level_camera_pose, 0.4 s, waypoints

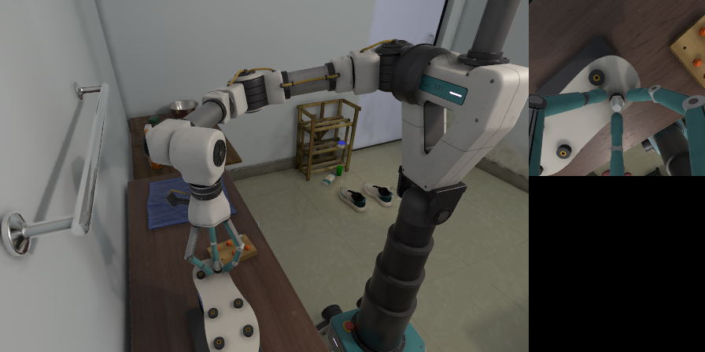R -109 530 456, 1 100 0, 71 0 71, 27, tips 0 -20 200, 17 10 199, -17 10 200. Base. Camera 701, 0 54 84, 100 0 0
R473632364501600500571500571027t500500500i500500500m500500500 B500500500

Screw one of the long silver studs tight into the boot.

R473632364500600500474500596027t500500499m501500499
